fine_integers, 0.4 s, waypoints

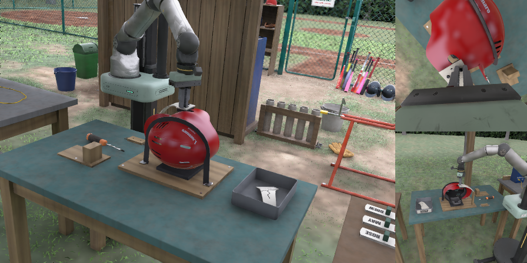R 374 547 250, 0 0 -100, 89 -46 0, 8. Base. Camera 1495 1186 656, -83 -42 -37, -48 87 8
37408,54711,25003,26815,16316,-40,791,0,0,0

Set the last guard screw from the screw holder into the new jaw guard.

37296,54804,25166,18331,25537,74,2291,-2,38,0
